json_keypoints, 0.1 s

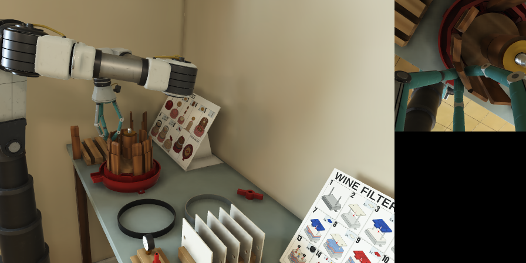R 332 -68 168, 4 -4 -100, -22 -98 3, 4, tips 0 -7 198, 11 6 200, -5 0 197. Base. Camera -320 -1073 674, 70 61 -37, 67 -74 6
{"arm": {"points": [326.6, -62.3, 287.7, 334.2, -55.9, 167.5, 329.0, -79.3, 168.3], "thumb": [0.0, -7.4, 197.7], "index": [11.1, 6.2, 200.0], "middle": [-5.1, 0.2, 197.4]}, "base": [0.0, 0.0, 0.000]}

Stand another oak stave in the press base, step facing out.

{"arm": {"points": [326.2, -60.7, 280.2, 333.4, -56.2, 160.1, 329.1, -75.8, 160.8], "thumb": [0.0, 1.1, 194.4], "index": [-3.9, -6.8, 193.0], "middle": [7.7, -0.6, 192.9]}}
